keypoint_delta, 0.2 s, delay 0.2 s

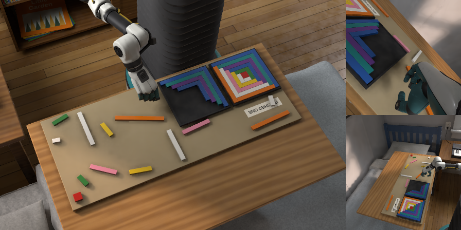R -26 1517 982, 0 100 0, 64 0 -77, 13, tips 17 27 106, 17 67 107, 7 43 74, -10 40 66, -21 39 60. Base. Camera 1563, 4 86 51, 100 -4 0

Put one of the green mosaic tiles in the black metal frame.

R501500499t500499500i500500500m500500500r500500500l500500500 B497485499
